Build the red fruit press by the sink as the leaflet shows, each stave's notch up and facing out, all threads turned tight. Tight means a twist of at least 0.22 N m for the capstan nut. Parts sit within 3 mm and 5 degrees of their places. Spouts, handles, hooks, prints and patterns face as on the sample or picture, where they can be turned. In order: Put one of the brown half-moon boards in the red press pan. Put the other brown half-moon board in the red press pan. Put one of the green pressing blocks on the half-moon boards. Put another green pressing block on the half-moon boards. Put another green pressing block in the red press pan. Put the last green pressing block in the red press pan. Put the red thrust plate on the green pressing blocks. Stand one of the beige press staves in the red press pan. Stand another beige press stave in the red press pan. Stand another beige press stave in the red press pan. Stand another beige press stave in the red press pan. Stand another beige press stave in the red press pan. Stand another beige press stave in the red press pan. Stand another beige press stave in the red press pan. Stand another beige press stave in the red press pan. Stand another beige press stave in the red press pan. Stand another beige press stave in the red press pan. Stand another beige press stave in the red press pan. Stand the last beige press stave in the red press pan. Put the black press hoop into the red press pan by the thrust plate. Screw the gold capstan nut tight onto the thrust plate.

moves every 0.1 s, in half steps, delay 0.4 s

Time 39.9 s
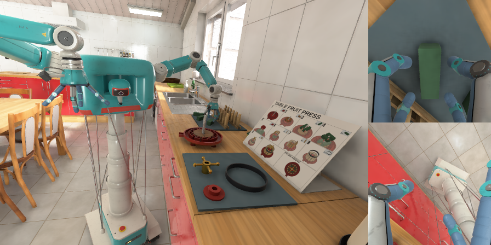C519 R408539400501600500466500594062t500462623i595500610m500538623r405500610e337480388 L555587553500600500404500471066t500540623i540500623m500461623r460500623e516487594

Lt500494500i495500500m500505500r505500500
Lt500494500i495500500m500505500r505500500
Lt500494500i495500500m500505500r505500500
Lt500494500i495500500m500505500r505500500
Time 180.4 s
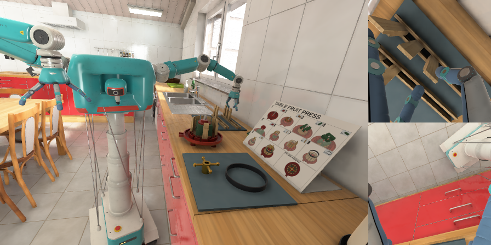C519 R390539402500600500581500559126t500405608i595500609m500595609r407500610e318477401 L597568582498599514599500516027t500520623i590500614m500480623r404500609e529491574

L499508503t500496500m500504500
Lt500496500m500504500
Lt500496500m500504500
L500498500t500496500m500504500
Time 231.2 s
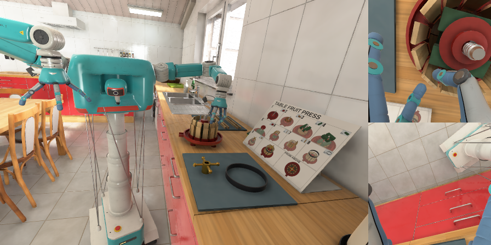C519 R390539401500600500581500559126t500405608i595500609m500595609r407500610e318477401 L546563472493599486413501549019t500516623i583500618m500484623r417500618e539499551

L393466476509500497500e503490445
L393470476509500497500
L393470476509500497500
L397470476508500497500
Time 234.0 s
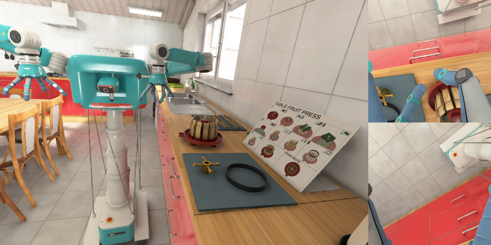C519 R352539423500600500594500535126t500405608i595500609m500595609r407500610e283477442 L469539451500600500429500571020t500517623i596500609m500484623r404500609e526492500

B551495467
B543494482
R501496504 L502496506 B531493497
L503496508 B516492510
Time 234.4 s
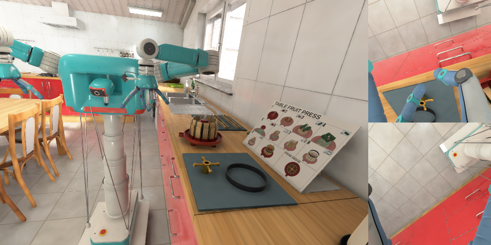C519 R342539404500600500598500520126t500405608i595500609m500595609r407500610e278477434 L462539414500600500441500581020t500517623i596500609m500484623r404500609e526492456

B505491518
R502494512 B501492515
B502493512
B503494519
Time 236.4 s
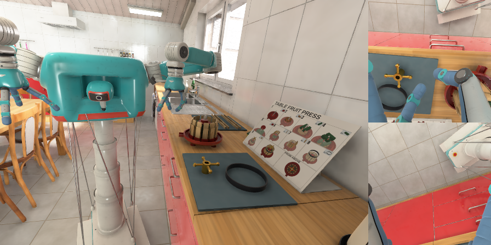C519 R388539365500600500580500560126t500405608i595500609m500595609r407500610e312477368 L492539426500600500412500548020t500517623i596500609m500484623r404500609e534492482

B512524570
L502498499 B513526567
B513528566
B513531565
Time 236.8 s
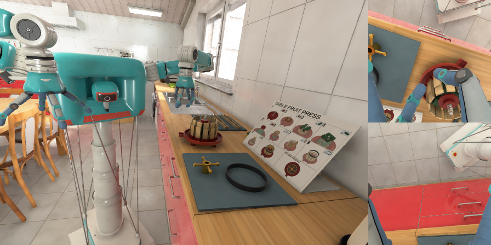C519 R416539363500600500563500578126t500405608i595500609m500595609r407500610e342477346 L501539447500600500403500525020t500517623i596500609m500484623r404500609e528492511

B513533563
L501498502 B512536561
B511538560
B510540557
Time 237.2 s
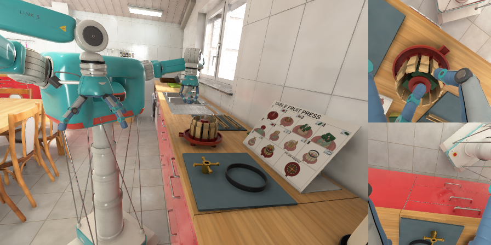C519 R446539366500600500541500591126t500405608i595500609m500595609r407500610e379477331 L507539470500600500400500499020t500517623i596500609m500484623r404500609e516492539

B510543553
B509545550
B508547547
R498498501 B507549544
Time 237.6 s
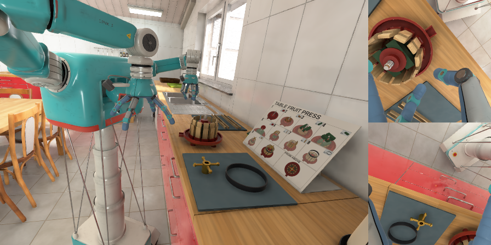C519 R473539376500600500518500598126t500405608i595500609m500595609r407500610e417477326 L508539491500600500403500475020t500517623i596500609m500484623r404500609e500492561

B506551538
B505553533
B505555528
B504557523
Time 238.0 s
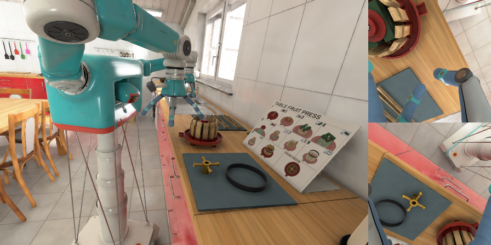C519 R495539389500600500497500600126t500405608i595500609m500595609r407500610e451477329 L505539509500600500410500456020t500517623i596500609m500484623r404500609e482492576

B502558518
L500498500 B501560512
B500561505
B499562499
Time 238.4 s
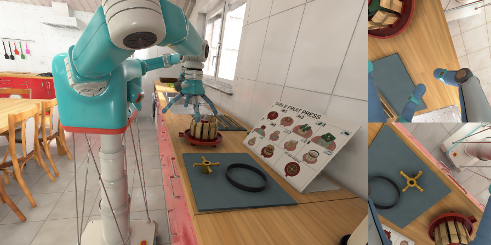C519 R509539402500600500481500598126t500405608i595500609m500595609r407500610e476477336 L501539522500600500418500442020t500517623i596500609m500484623r404500609e467492584

B498563494
R495496498 B496564491
L497496497
hold
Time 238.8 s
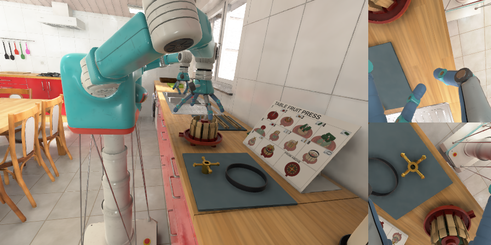C519 R517539410500600500473500596126t500405608i595500609m500595609r407500610e492477342 L498539529500600500424500435020t500517623i596500609m500484623r404500609e457492588

L499498503
hold
hold
hold
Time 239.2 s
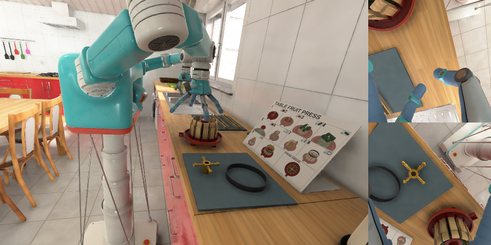C519 R514539405500600500478500597126t500405608i595500609m500595609r407500610e486477339 L501539524500600500420500439020t500517623i596500609m500484623r404500609e464492587

hold
L494494496
hold
L500500504
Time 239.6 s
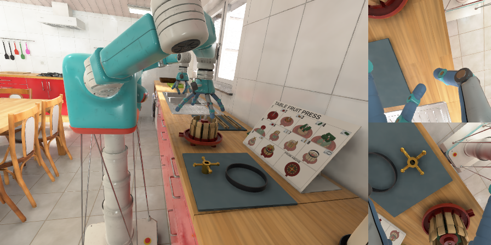C519 R518539411500600500472500596126t500405608i595500609m500595609r407500610e495477344 L498539530500600500424500435020t500517623i596500609m500484623r404500609e454492590

R506502500 L503500501 B500500488
R514510486500506500500 L509498490500504500500
R524526468502512499500 L513496478
R552550479500510500500 L500496494
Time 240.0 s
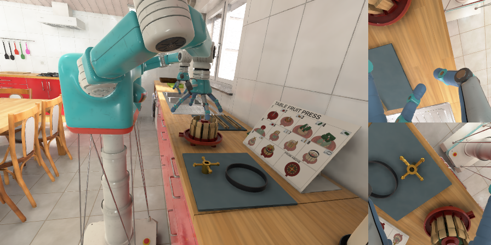C519 R515539410500600500473500596126t500405608i595500609m500595609r407500610e489477341 L497539529500600500423500436020t500517623i596500609m500484623r404500609e459492588

R577564499500508500500 L488498513500496500500
R589578499500512500500 L490498514
R591584488500516500500e539542530 L495498504500498500500
R589584482499518498500
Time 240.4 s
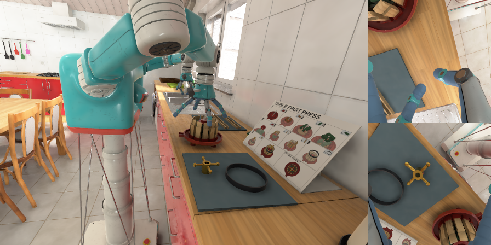C519 R518544402500600501483499598126t500405608i595500609m500595609r407500610e486479339 L503539523500600500420500441020t500517623i596500609m500484623r404500609e465493586

R587580483499518498500
R585580481499518498500
R586582479499518498500 L499496498
R584580480502516499500 L501496497
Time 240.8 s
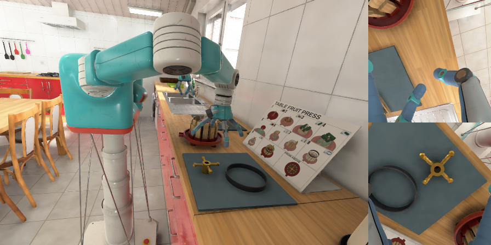C519 R537561401499600500492500600126t500405608i595500609m500595609r407500610e494488344 L501539526500600500421500439020t500517623i596500609m500484623r404500609e462492588

R573570484502514499500
R553550489499510498500 L497498499
R533528492499506498500
R513510495
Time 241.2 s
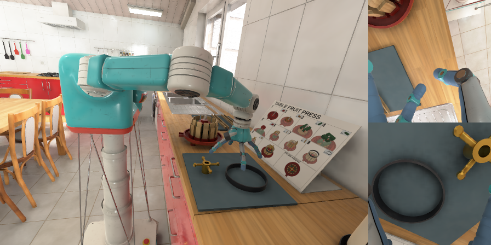C519 R556579397499600500504500600126t500405608i595500609m500595609r407500610e502501353 L500539526500600500421500438020t500517623i596500609m500484623r404500609e462492588

R501500497
hold
hold
hold
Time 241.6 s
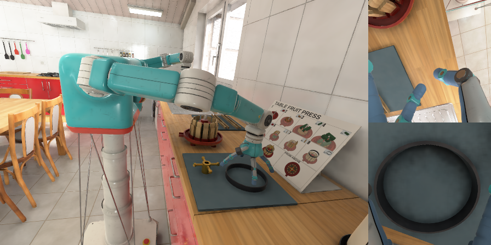C519 R566590395499600500511500599126t500405608i595500609m500595609r407500610e507511362 L500539526500600500421500438020t500517623i596500609m500484623r404500609e462492588

hold
R500496500
hold
R498496501
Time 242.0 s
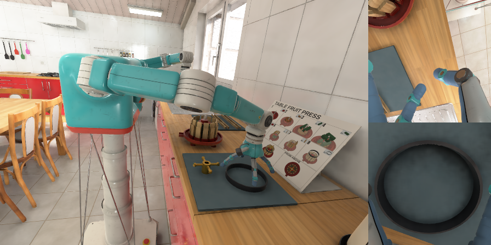C519 R566590395500600500511500599126t500405608i595500609m500595609r407500610e507512362 L500539526500600500421500438020t500517623i596500609m500484623r404500609e462492588

hold
hold
R497516499t500502502i497500502m500497502r503500502e502506506
R497534497t500502501e500514506
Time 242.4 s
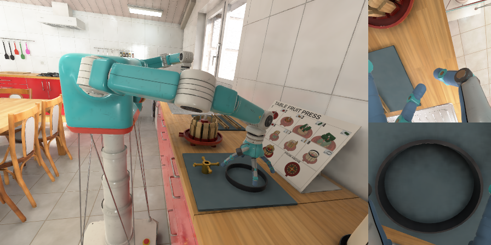C519 R567590395500600500511500599126t500405608i595500609m500595609r407500610e507512362 L500539526500600500421500438020t500517623i596500609m500484623r404500609e462492588

R497534497t500506505i491500507m500491507r510500507
R499520496t500501501i499500501m500499501r501500501
R497508499t500506504i491500506m500491506r509500505
Rt500501501i500500499m500500499r497500498
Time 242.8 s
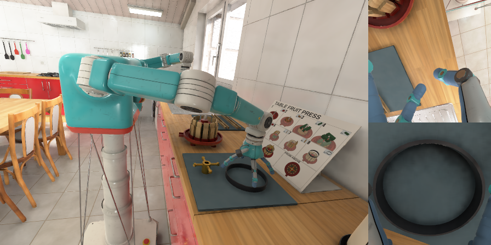C519 R567592395500600500510500599126t500406609i594500610m500594610r408500611e507512362 L500539526500600500421500438020t500517623i596500609m500484623r404500609e462492588

Rt500504503i498500501m500498501r504500502
Rt500499500i503500498m500503498r496500497
Rt500503503i495500504m500495504r504500503
Rt500504503i494500504m500494504r499500500
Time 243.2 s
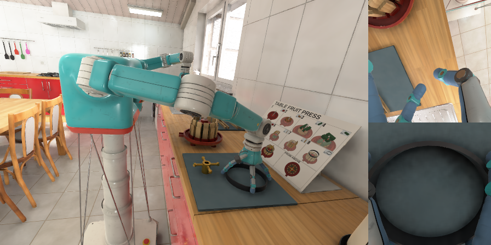C519 R566596394500600500511500599126t500411612i588500614m500588614r414500615e507515363 L500539526500600500421500438020t500517623i596500609m500484623r404500609e462492588

R497498499t500506504i497500502m500492505
Rt500502501i496500502m500496502r503500501
R497500499499500498500t500510505i483500508m500483508r518500509
Rt500520508i467500511m500467511r531500511
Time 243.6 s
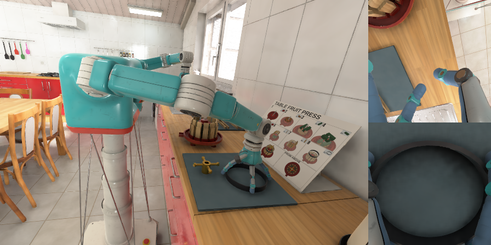C519 R566596395500600500511500599126t500413614i587500614m500587615r413500614e507515363 L500539526500600500421500438020t500517623i596500609m500484623r404500609e462492588

Rt500527510i456500511m500456511r540500511
hold
Rr539500510
hold
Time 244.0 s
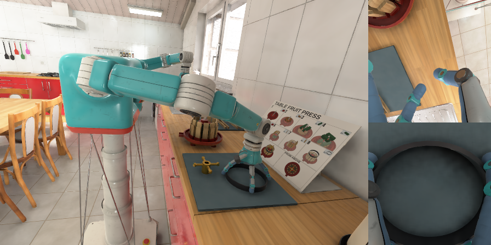C519 R566596395500600500511500599126t500415616i585500616m500584616r415500615e507515363 L500539526500600500421500438020t500517623i596500609m500484623r404500609e462492588

hold
R499478498
R497454499
R496426508
R489412521500502500500
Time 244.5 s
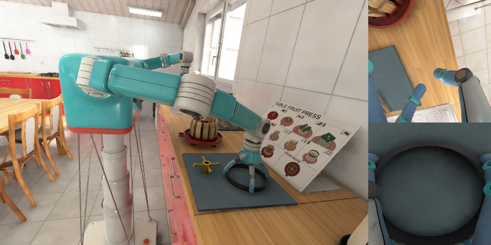C519 R566596395500600500511500599126t500417616i583500616m500583617r417500616e507515363 L500539526500600500421500438020t500517623i596500609m500484623r404500609e462492588

R481408541e501446504
R472418564500504500500e500446513
R464434586e505458526
R457450603500504500500e508470538
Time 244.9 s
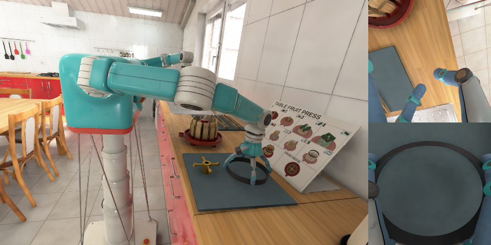C519 R566586396500600500511500599126t500417616i583500616m500582617r417500616e506510361 L500539526500600500421500438020t500517623i596500609m500484623r404500609e462493588

R454456613500506500500e510474550
R452460614501506502500e511478558
R452462614501504502500e509478565
R452462612502504499500e509480571
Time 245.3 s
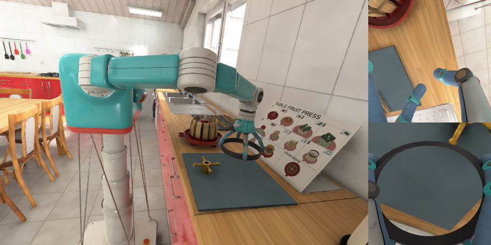C519 R560571411500600499513500599126t500417616i583500616m500582617r417500616e507500363 L500539526500600500421500438020t500517623i596500609m500484623r404500609e462492588

R452462612502506499500e504478575
R452462612500506500500
R452462612500506500500
R454462611m501458510r538500510
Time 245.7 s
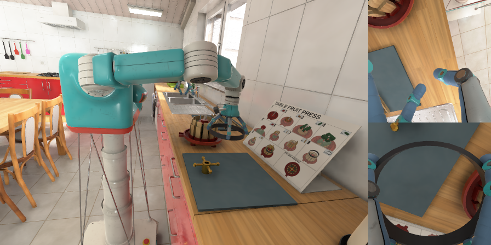C519 R550563435500600500517500598126t500417616i583500616m500582617r417500616e509495376 L500539526500600500421500438020t500517623i596500609m500484623r404500609e462492588

R455470608500504500500m501458510
R458484601500504500500m501458510e480496591
R466512576502504499500m501458510
R479534546m502458510
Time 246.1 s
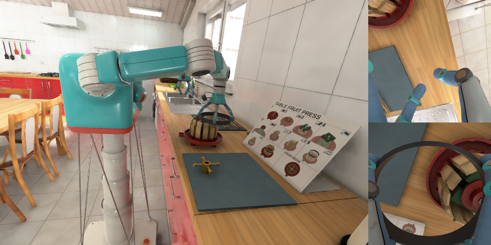C519 R541556459500600500522500598126t500417616i583500616m500582617r417500616e509491393 L500539526500600500421500438020t500517623i596500609m500484623r404500609e462492588

R491544521m502458510
R496538508m502458510
R496522501500500500500t501525509m502458510
Rt501525509m502458510
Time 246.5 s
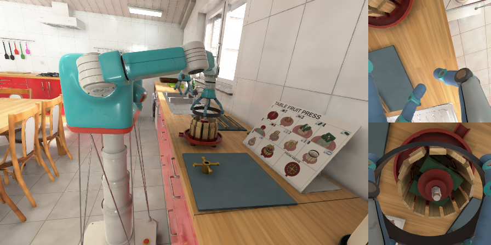C519 R533556478500600500525500597126t500417616i583500616m500582617r417500616e506491411 L500539526500600500421500438020t500517623i596500609m500484623r404500609e462492588

R497496499t501525509m502458510
Rt501525509m502458510
Rt501525509i458499510m502458510r538499510
R500496500t501525509i458499510m502458510r538499510
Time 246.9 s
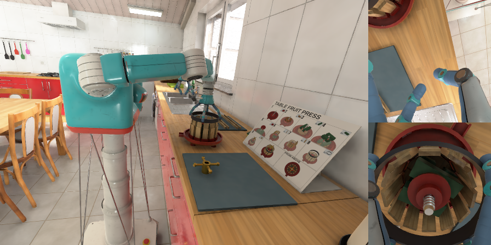C519 R532564480500600500525500597126t500417616i583500616m500582617r417500616e506496414 L500539526500600500421500438020t500517623i596500609m500484623r404500609e462492588

Rt501525509i458499510m502458510r538499510
R500500500497502499500t501525509i458499510m502458510r538499510
R498504501t501525509i458499510m502458510r538499510
R498508501500500500500t501525509i458499510m502458510r538499510
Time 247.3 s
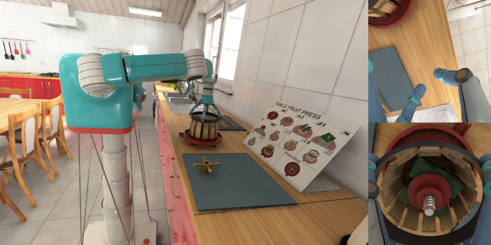C519 R532564480500600500525500597126t500417616i583500616m500582617r417500616e506496414 L500539526500600500421500438020t500517623i596500609m500484623r404500609e462492588

R497508499t501525509i458499510m502458510r538499510
R497506499t501525509i458499510m502458510r538499510
R497506499t501525509i458499510m502458510r538499510
R498508501t501525509i458499510m503458510r538499510
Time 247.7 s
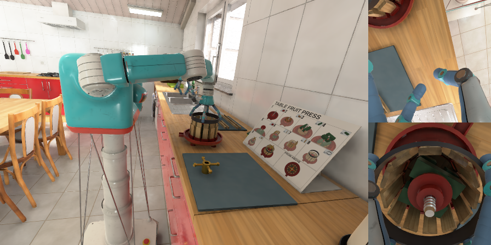C519 R533565480500600499526501597126t500417616i583500616m500582617r417500616e506497415 L500539526500600500421500438020t500517623i596500609m500484623r404500609e462492588

R498508501t501525509i458499510m503458510r538499510
R497506499t501525509i458499510m503458510r538499510
R497506499t501525509i458499510m503458510r538499510
R497506499t501525509i458499510m503458510r538499510
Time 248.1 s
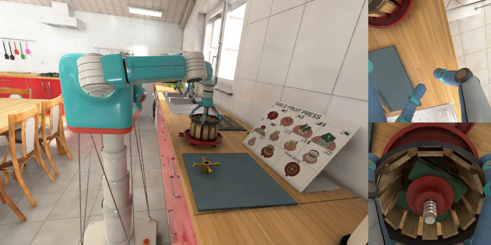C519 R533568480500600500525500597126t500417616i583500616m500582617r417500616e506498415 L500539526500600500421500438020t500517623i596500609m500484623r404500609e462492588

R498506501t501525508i458499510m503458509r538499510
Rt501525508i458499510m503458509r538499510
Rt501525509i458499510m503458510r538499510
Rt501525509i458499510m503458510r538499510
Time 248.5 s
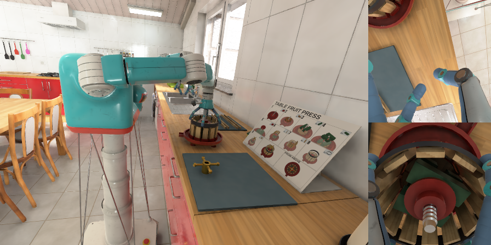C519 R533570480500600499525500597126t500417616i583500616m500582617r417500616e506500415 L500539526500600500421500438020t500517623i596500609m500484623r404500609e462492588

Rt501525509i458499510m503458510r538499510
Rt501515506i475499509m502475508r522499508
Rt500502501i496500502m500496502r504500502
Rt500499499i501500499m500501499r499500499
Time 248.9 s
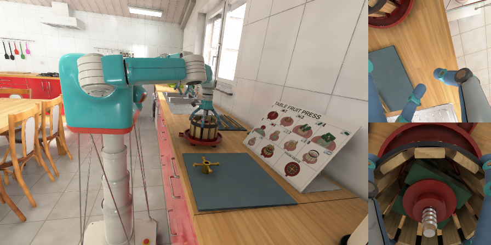C519 R533571480500600500525500597126t500417616i583500616m500582617r417500616e506501415 L500539526500600500421500438020t500517623i596500609m500484623r404500609e462492588

Rt500498499i502500499m500502499r498500499
R497494499t500497497i503500498m500503498r497500498
R497492499t500493494i506500496m500506496r494500496
R497484499t500493494i508500495m500508495r492500495
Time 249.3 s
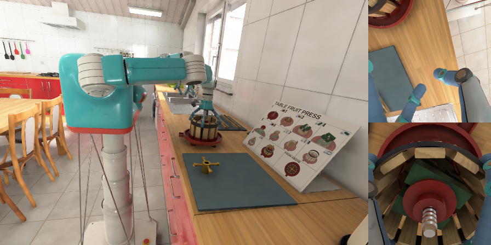C519 R533571480500600500525500597126t500415615i584500615m500584616r415500615e506501415 L500539526500600500421500438020t500517623i596500609m500484623r404500609e462492588

R498466501t500495497i505500497m500506496r495500497
R498452501m500503498e496468500
R497448499t500500501
R497458499
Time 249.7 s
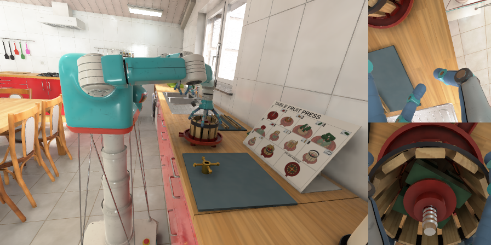C519 R533570480500600499525500597126t500410611i589500613m500588613r411500612e506500415 L500539526500600500421500438020t500517623i596500609m500484623r404500609e462492588

R497476499
hold
hold
hold
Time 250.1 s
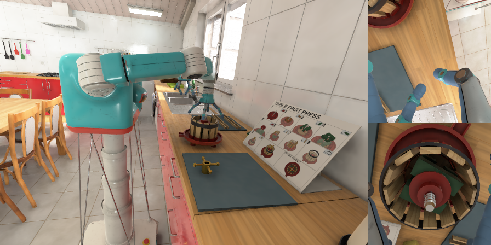C519 R533561480500600500525500597126t500407609i592500610m500592611r407500610e506495415 L500539526500600500421500438020t500517623i596500609m500484623r404500609e462492588

hold
hold
R498500501
hold
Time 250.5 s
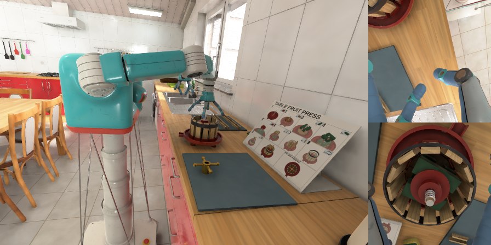C519 R533559480500600500525500597126t500407610i592500610m500592611r407500610e505494414 L500539526500600500421500438020t500517623i596500609m500484623r404500609e462492588

hold
hold
R498474494t500508506i493500505m500493505r507500505
R496456484500502500500t500513509i488500508m500488508r512500508
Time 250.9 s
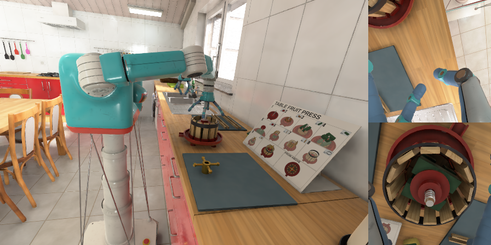C519 R533560480500600500525500597126t500407610i592500610m500592611r407500610e505494414 L500539526500600500421500438020t500517623i596500609m500484623r404500609e462492588

R494460460500506500500t500514510m500488508
R492480433500508500500t500513508i489500507m500488508r510500507
R493504407500510500500t500511505i488500506m500488506r512500507e514480405
R493524389500512500500t500510503i488500505m500488505r512500506e512488393
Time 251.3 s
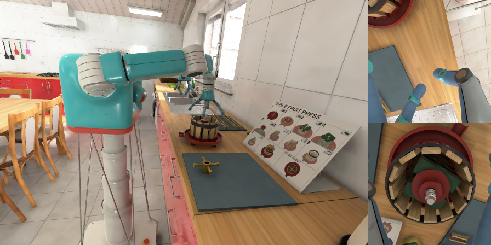C519 R533557479500600500526500597126t500411613i590500612m500590612r410500612e505493414 L500539526500600500421500438020t500517623i596500609m500484623r404500609e462492588

R492534381500514500500t500507501i489500503m500488502r513500503e505496387
R490536382500516500500i489500501m500489501r511500501e498502390
R490536382500516500500t500502500i486500501m500487500r512500500e491506395
R491534384501514502500t500502500i487500500m500488500r512500500e483506397
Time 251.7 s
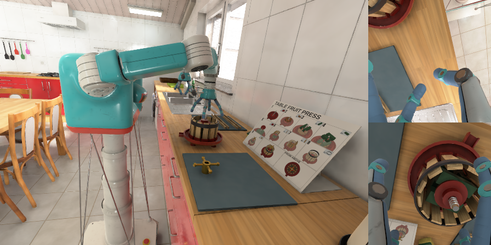C519 R532555464500600499532500595126t500427622i576500621m500575621r423500621e508488400 L500539526500600500421500438020t500517623i596500609m500484623r404500609e462492588

R491534384501514502500t500507500i488500500m500488500r512500500
R492534381498514501500t500510500i488500500m500488500r512500500
R492534381498514501500t500510500i488500500m500488500r512500500
R493536388500514500500t500509500i488500500m500488500r512500500
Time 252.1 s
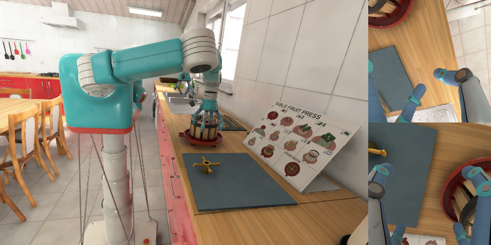C519 R530563438501600500542500591114t500433623i561500623m500560623r438500623e507488376 L500539526500600500421500438020t500517623i596500609m500484623r404500609e462492588

R494544408500512500500t500509500i488500500m500488500r512500500e468514437
R495550436500508500500t500509500i488500500m500488500r512500500
R496548465500506500500t500510500i494500500m500495500r511500500
R498540484t500510500i495500500m500495500r505500500
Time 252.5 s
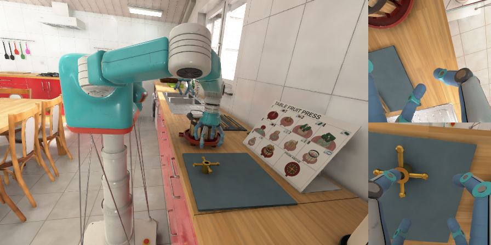C519 R529571413500600500552500586089t500443623i547500623m500546623r452500623e501490355 L500539526500600500421500438020t500517623i596500609m500484623r404500609e462492588

R499522496t500510500i496500500m500496500r504500500
R498506501t500511500
Rt500506499i489500498m500490498r511500498
Rt500503500i499500500m500499500r501500500
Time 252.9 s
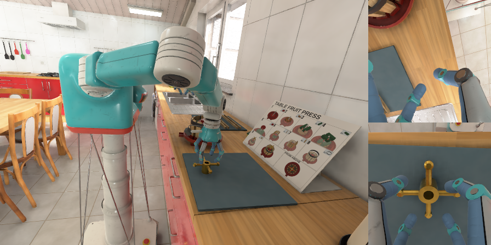C519 R528582401500600500557500582067t500455623i536500623m500536623r465500623e496494345 L500539526500600500421500438020t500517623i596500609m500484623r404500609e462493588

Rt500505499i494500499m500494499r507500499
Rt500502500i504500501m500504501r496500501
hold
R500496500
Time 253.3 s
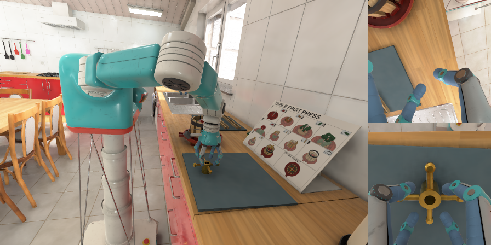C519 R528584401500600500557500582050t500466623i529500623m500529622r471500623e497496345 L500539526500600500421500438020t500517623i596500609m500484623r404500609e462492588

Rm500502500
hold
hold
R498512501500502500500t500504500i495500500m500495500r505500500
